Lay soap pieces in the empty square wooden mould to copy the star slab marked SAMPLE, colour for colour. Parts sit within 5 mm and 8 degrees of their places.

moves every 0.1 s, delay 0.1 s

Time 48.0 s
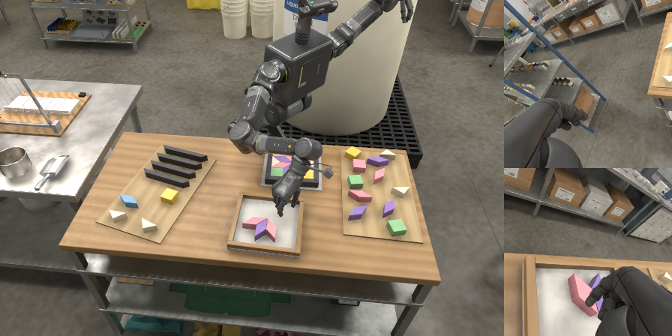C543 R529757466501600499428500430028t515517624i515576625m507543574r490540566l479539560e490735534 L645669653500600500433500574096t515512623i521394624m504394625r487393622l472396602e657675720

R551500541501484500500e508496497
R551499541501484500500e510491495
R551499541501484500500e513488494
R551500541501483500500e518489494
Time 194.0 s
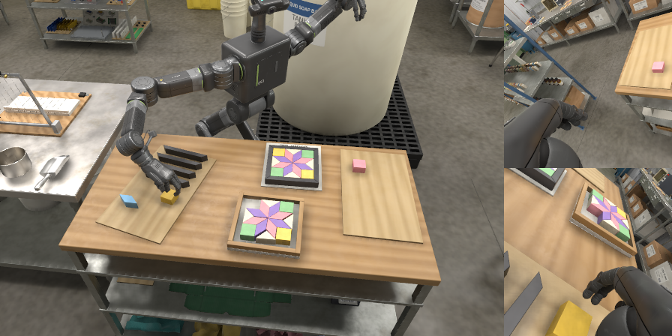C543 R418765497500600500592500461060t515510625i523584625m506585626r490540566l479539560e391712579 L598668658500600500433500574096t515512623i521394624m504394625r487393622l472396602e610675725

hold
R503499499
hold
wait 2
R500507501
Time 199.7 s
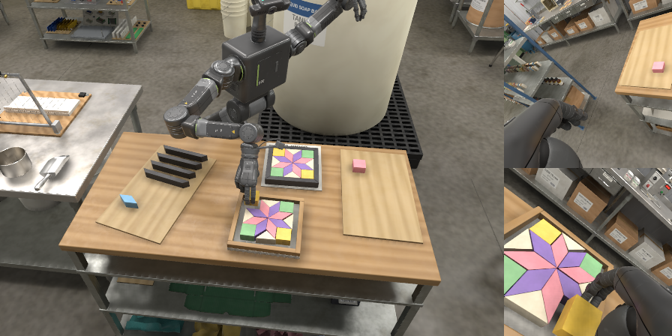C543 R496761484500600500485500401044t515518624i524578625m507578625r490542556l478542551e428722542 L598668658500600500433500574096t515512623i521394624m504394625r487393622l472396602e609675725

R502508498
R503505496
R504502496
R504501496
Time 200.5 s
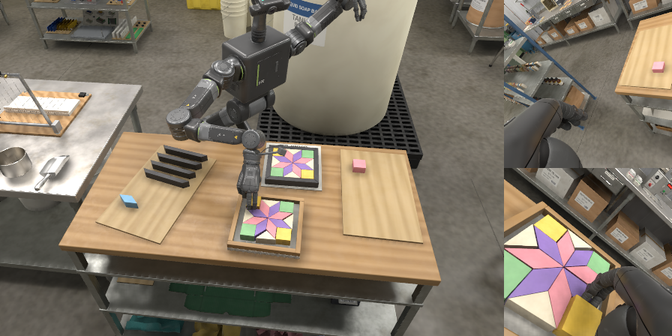C543 R498765482499600500485500401046t515517624i524578625m507578625r490542556l478542551e430724541 L598669658500600500433500574096t515512623i521394624m504394625r487393622l472396602e609675725

Rt500499500i500503500m500503500
Rt500495500i500505500m500505500r500499502l500499501
Rt500494500r500499504l500499504
Ri500502500m500502500l500499503
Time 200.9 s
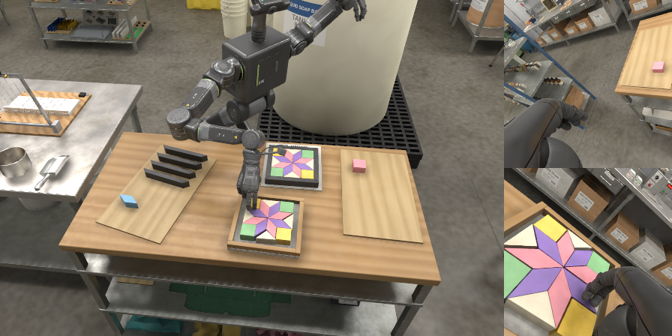C543 R497765482499600500485500401054t515513624i524583625m507583625r490542557l478541552e430724541 L598669658500600500433500574096t515512623i521394624m504394625r487393622l472396602e609675725

Rr500499506l501499505
Rl501500503
Rr500499505l500501503
Rr500500502l500500502
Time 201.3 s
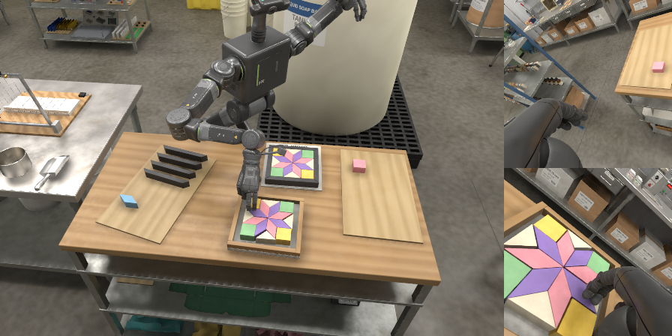C543 R497765482499600500485500401058t515510624i524584625m507584625r490540563l478540557e430724541 L598669658500600500433500574096t515512623i521394624m504394625r487393622l472396602e609675725

Rr500500502
Rl501499502
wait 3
R500499501
R499499501
hold
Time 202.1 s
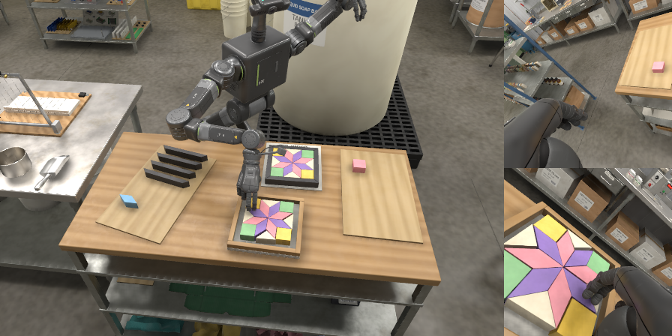C543 R497765482499600500485500401058t515510624i524584625m507584625r490540566l479539560e430724541 L598669658500600500433500574096t515512623i521394624m504394625r487393622l472396602e609675725

hold
hold
R494486503500501500500
R485475507
R468474514500502500500
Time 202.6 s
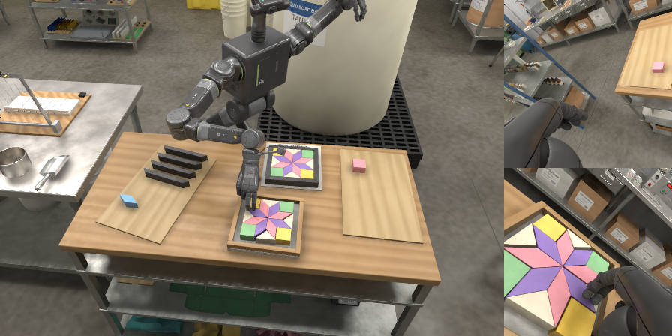C543 R496763483499600500484500401058t515510624i524584625m507584625r490540566l479539560e428722542 L598669658500600500433500574096t515512623i521394624m504394625r487393622l472396602e609675725

R453484521500503500500t500503500i500497500m500497500
R443494525500504500500t500509500i500491500m500492500
R442497526500504499500t500512500i500488500m500488500
R443499526501505500500t500507500i500493500m500492500
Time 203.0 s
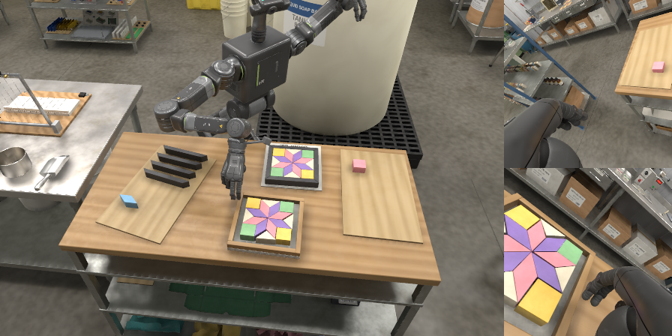C543 R481757489499600499481499402051t515514624i524580625m507580625r490540566l479539560e416718549 L598669658500600500433500574096t515512623i521394624m504394625r487393622l472396602e610675725

R443499526501505500500t500504500i500499500m500498500r500500499l500500499e457478545
R443499526501505500500t500499500i500499500m500498500r499500500l500499500
R443499525501504500500t500503500i500496500m500497500
R443499525501504500500t500502500i500499500m500498500
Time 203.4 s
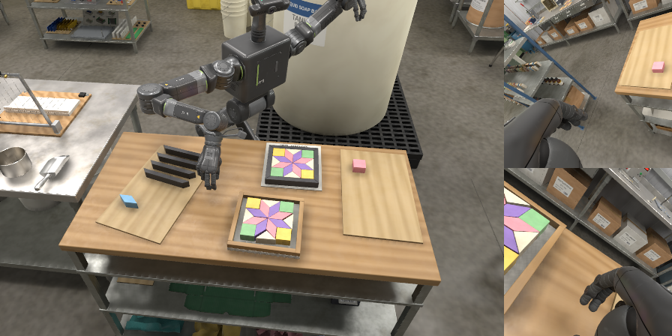C543 R459757499500600500475500403037t515521624i524573625m507573625r490540566l479539559e399709566 L598668658500600500433500574096t515512623i521394624m504394625r487393622l472396602e609675725

R443499525500504500500t500508499i499497500m500497499r500501498l500501498
R444499525500505500500t500501500i499500500m500499500r501500500l500501500
R443500525500505500500t500504500i500497500m500497500r501500500l501500500e483487558
R444500525500505500500t500499500i501499500m500500501r500500501e487491558
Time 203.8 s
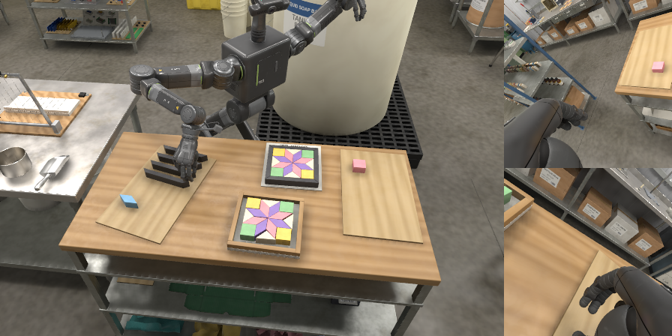C543 R437757509500600500469500405029t515526624i523570625m507569625r490540565l478539559e388701588 L598668658500600500433500574096t515512623i521394624m504394625r487393622l472396602e609675725

R445502524500504500500t500499500e491494555
R451507522501504501500m500501500e495495546
R459514518e497499536
R476518511
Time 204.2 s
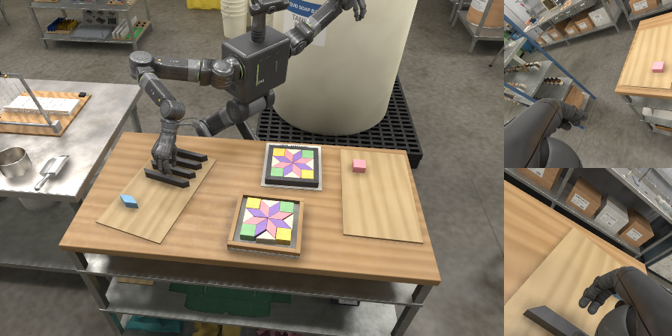C543 R416758518500600500464500407029t515525624i524569625m507569626r490540566l479539559e384699608 L598668659500600500433500574096t515512623i521394624m504394625r487393622l472396602e610675725

R490518504500501500500
R499512500
hold
hold
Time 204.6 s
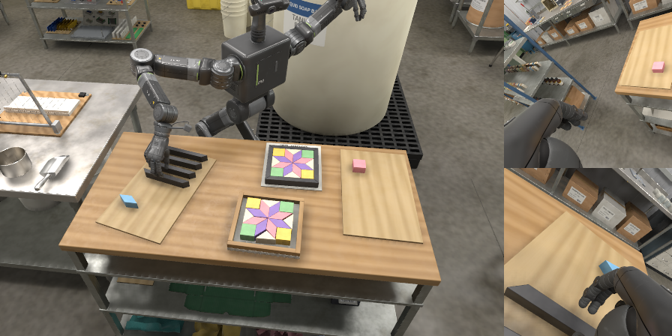C543 R410765521500600500462501407029t515525624i524569625m507569625r490540566l479539559e384700613 L598668658500600500433500574096t515512623i521394624m504394625r487393622l472396602e610675725

hold
hold
hold
R502499499
hold
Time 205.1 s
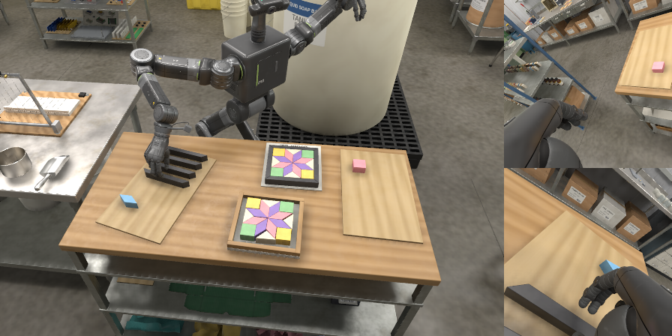C543 R410765521500600500462500407029t515525624i524569625m507569625r490540566l479539559e384700613 L598668658500600500433500574096t515512623i521394624m504394625r487393622l472396602e610675725

hold
R501499499
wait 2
R501507499
R502514499
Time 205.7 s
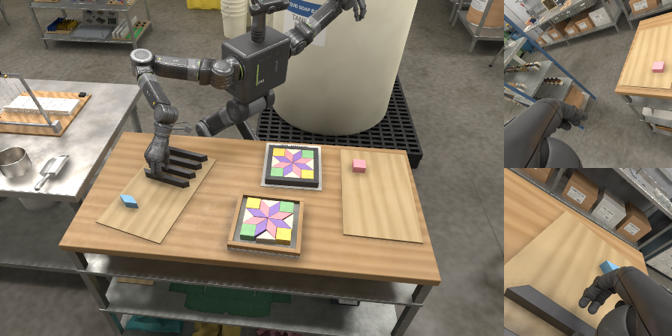C543 R410765521500600500462500407029t515525624i524569625m507569625r490540566l479539559e384700612 L598668658500600500433500574096t515512623i521394624m504394625r487393622l472396602e610675725

R502517499
R502513500
R501507500
hold
